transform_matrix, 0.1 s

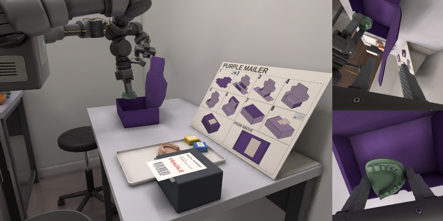R 454 55 111, 14 -1 -99, -8 -100 0, 63. L 590 190 241, -15 -81 -57, 98 -7 -17, 44. Base. Camera 221 -893 330, 39 87 -29, 92 -40 0
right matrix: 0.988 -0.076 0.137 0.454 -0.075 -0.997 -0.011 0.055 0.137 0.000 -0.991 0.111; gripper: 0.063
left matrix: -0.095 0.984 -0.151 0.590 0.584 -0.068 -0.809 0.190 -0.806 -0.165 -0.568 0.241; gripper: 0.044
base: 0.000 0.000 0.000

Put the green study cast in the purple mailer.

right matrix: 0.988 -0.077 0.136 0.453 -0.076 -0.997 -0.010 0.074 0.137 -0.001 -0.991 0.110; gripper: 0.053
left matrix: -0.095 0.984 -0.151 0.590 0.583 -0.068 -0.810 0.190 -0.807 -0.164 -0.567 0.241
